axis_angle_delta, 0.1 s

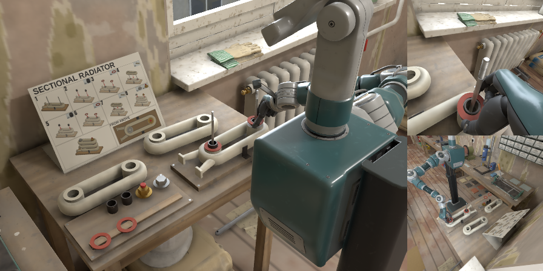R 571 -405 81, 36 27 -89, 62 -79 0, 35, tips 15 11 125, 15 78 125, 6 45 67, -10 41 59, -21 41 53. Base. Camera -289 554 941, 62 -52 -59, -65 -76 -1

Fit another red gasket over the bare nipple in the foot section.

position: 0.0 -0.1 -0.4; rotation: -0.25 -0.88 -0.40 0.1; gripper: 2.0; thumb: 0.0 0.6 0.0; index: 0.1 -0.5 0.0; middle: 0.0 0.0 0.0; ring: 0.0 0.0 0.0; little: 0.0 0.0 0.0
base: 0.0 0.0 0.0
